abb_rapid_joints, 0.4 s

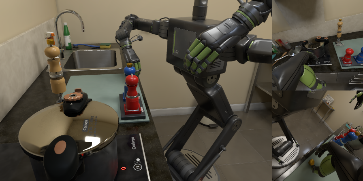R joints 99 78 -104 137 111 -56 -41, 272 -186 63, 0 -2 -100, -4 100 -2, 35, tips 15 21 125, 23 71 125, 6 72 126, -10 40 66, -22 39 60. L joints 71 101 -33 115 115 -80 31, 334 370 299, 1 -38 -93, -100 0 -1, 70, tips 15 -4 124, 21 -89 125, 4 -89 125, -13 -90 122, -27 -92 108. Torso joints 429. Base. Camera 747 791 487, -40 -80 -44, -89 45 0
T_ROB_R: MoveAbsJ [98.5,78.4,-103.6,137.0,110.6,-56.3,-41.5], vmax, fine, tool0;
T_ROB_R: g_MoveTo 35.1;
T_ROB_R: Set_thumb [15.3,21.5,124.6];
T_ROB_R: Set_index [23.5,71.3,125.1];
T_ROB_R: Set_middle [6.1,71.9,125.6];
T_ROB_R: Set_ring [-9.7,40.4,65.9];
T_ROB_R: Set_little [-21.5,39.3,59.7];
T_ROB_L: MoveAbsJ [71.3,101.2,-33.0,115.2,115.2,-80.0,30.6], vmax, fine, tool0;
T_ROB_L: g_MoveTo 70.5;
T_ROB_L: Set_thumb [15.2,-3.7,124.4];
T_ROB_L: Set_index [20.8,-89.3,125.2];
T_ROB_L: Set_middle [4.0,-89.1,125.0];
T_ROB_L: Set_ring [-12.8,-89.8,121.8];
T_ROB_L: Set_little [-27.4,-91.9,108.2];
Set_torso [429.3];
Set_base [0.0,0.0,0.0];

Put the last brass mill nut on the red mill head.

T_ROB_R: MoveAbsJ [96.9,78.1,-104.4,136.6,109.1,-55.0,-42.2], vmax, fine, tool0;
T_ROB_R: g_MoveTo 35.5;
T_ROB_R: Set_thumb [15.4,21.2,124.6];
T_ROB_R: Set_index [23.5,71.4,125.2];
T_ROB_R: Set_middle [6.0,71.9,124.7];
T_ROB_R: Set_ring [-9.8,40.7,65.8];
T_ROB_R: Set_little [-21.4,39.3,59.8];
T_ROB_L: g_MoveTo 70.8;
T_ROB_L: Set_thumb [15.4,-3.2,124.4];
T_ROB_L: Set_index [20.9,-89.2,125.2];
T_ROB_L: Set_middle [4.0,-88.9,125.0];
T_ROB_L: Set_ring [-12.8,-89.7,121.8];
T_ROB_L: Set_little [-27.4,-92.2,108.6];
Set_base [0.2,0.2,0.0];
